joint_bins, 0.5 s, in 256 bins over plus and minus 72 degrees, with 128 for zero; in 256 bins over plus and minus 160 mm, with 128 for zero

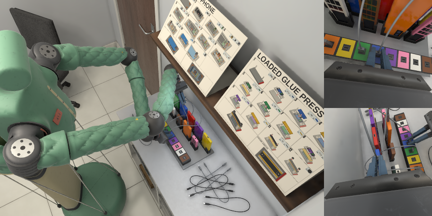R joints 73 -16 -108 58 56 -107 144, 757 258 184, 30 -64 -71, -91 -42 -1, 6. L joints 51 33 -99 108 5 -92 114, 654 104 62, 65 30 -69, 42 -91 0, 15. Torso joints 916. Base. Camera 577 -700 1625, 3 54 -84, 100 -9 -3

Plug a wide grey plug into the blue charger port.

129 127 128 129 128 124 129 0 128 128 128 131 126 125 128 0 128 128 128 128
